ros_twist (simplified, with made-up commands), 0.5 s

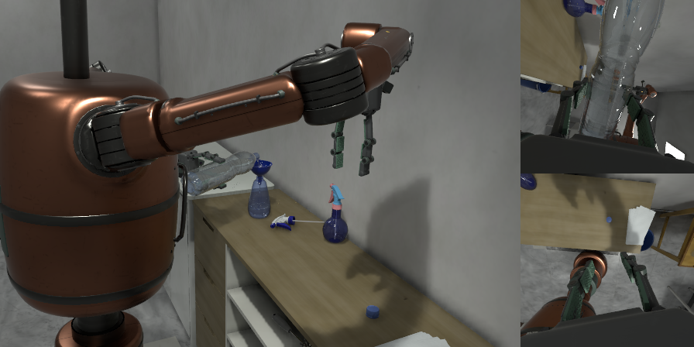R 554 -217 422, 0 1 -100, 34 -94 0, 60. L 449 382 227, 48 -88 0, -6 -3 100, 77. Camera -90 -1162 755, 39 87 -31, 92 -40 2

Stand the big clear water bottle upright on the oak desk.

right_twist: {linear: {x: 0.000, y: 0.000, z: 0.000}, angular: {x: 0.00, y: 0.00, z: 0.00}}
right_gripper: {position: 0.060}
left_twist: {linear: {x: 0.016, y: 0.005, z: -0.025}, angular: {x: 0.15, y: -0.28, z: 0.00}}
left_gripper: {position: 0.073}
